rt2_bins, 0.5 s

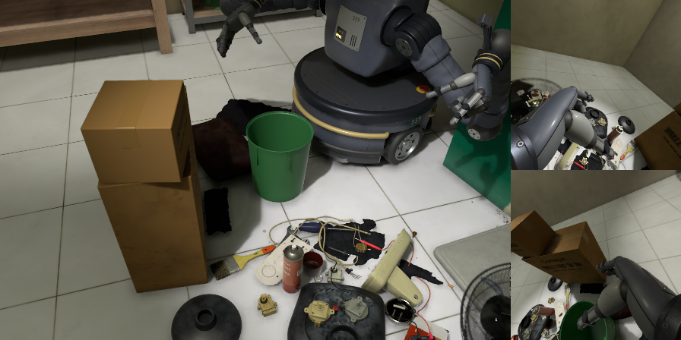R 486 -82 470, 29 77 -57, 83 -49 -25, 96, tips 15 -12 123, 21 106 124, 4 106 125, -13 107 122, -28 104 102. L 289 502 499, 79 -33 -53, -39 -92 -2, 71, tips 15 12 123, 15 -104 124, 6 -44 75, -10 -40 66, -21 -39 59. Camera 1091 969 1064, -39 -63 -67, -84 54 -2

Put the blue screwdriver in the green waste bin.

0 128 128 128 128 128 128 0 128 128 128 128 128 128 128 128 128 128 128 128 128 128 128 160 110 125 121 126 109 66 128 128 128 128 128 128 128 128 128 128 128 128 128 128 128
